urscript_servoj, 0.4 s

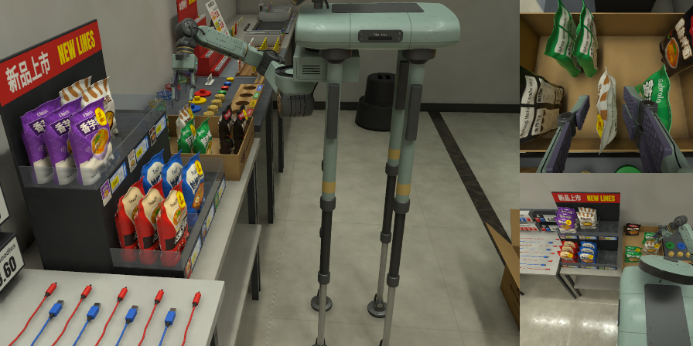R joints 76 92 -62 103 -55 99 -51, 639 -86 1004, 0 50 -87, 100 0 0, 46. Torso joints 602. Base. Camera 122 1597 1568, 13 -88 -46, -99 -13 -3
servoj([1.3216, 1.6101, -1.0836, 1.8039, -0.9551, 1.7290, -0.8946])
rq_move(158)
set_torso([0.602])
set_base([0.000, 0.000, 0.0000])

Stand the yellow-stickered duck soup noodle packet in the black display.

servoj([1.3412, 1.5404, -1.1420, 1.8579, -1.0217, 1.6949, -0.9231])
